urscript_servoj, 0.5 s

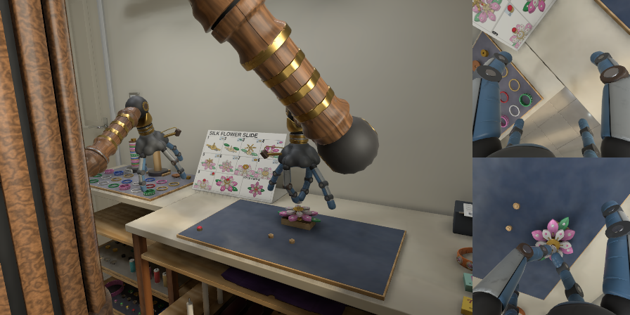R joints 49 41 -82 96 42 -100 56, 645 -204 110, -1 0 -100, 96 -29 -1, 6, tips 0 -12 179, 127 0 171, 1 13 179, -127 0 172. L joints 6 0 10 120 5 -100 76, 583 354 144, 34 0 -94, 0 -100 0, 195, tips 0 110 179, 110 0 179, 0 -110 179, -110 0 179. Torso joints 491. Base. Camera -298 -603 470, 81 55 -21, 55 -83 -4
servoj([0.8609, 0.7238, -1.4383, 1.6781, 0.7325, -1.7488, 0.9790]) # right
rq_move(248) # right
set_thumb([0.000, -0.012, 0.179]) # right
set_index([0.127, 0.000, 0.171]) # right
set_middle([0.001, 0.013, 0.179]) # right
set_ring([-0.127, 0.000, 0.172]) # right
servoj([0.1064, -0.0052, 0.1663, 2.0995, 0.0933, -1.7536, 1.3301]) # left
rq_move(0) # left
set_thumb([0.000, 0.110, 0.179]) # left
set_index([0.110, 0.000, 0.179]) # left
set_middle([0.000, -0.110, 0.179]) # left
set_ring([-0.110, 0.000, 0.179]) # left
set_torso([0.491])
set_base([0.000, 0.000, 0.0000])

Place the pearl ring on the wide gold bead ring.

servoj([0.8601, 0.7230, -1.4372, 1.6721, 0.7275, -1.7313, 0.9788]) # right
rq_move(255) # right
set_thumb([0.000, -0.008, 0.176]) # right
set_index([0.126, 0.000, 0.172]) # right
set_middle([0.000, 0.006, 0.176]) # right
set_ring([-0.126, 0.000, 0.172]) # right
servoj([0.1069, -0.0046, 0.1667, 2.0993, 0.0948, -1.7543, 1.3295]) # left
set_base([0.000, 0.000, 0.0002])
